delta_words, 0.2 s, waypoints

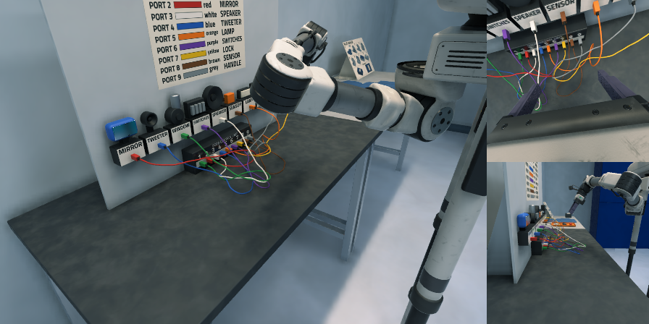R 102 263 925, -39 87 31, 62 0 78, 110. Base. Camera 497, -2 47 88, 100 4 0

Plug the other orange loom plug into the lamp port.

R right 2 near 15 tipaway 0 B500500500
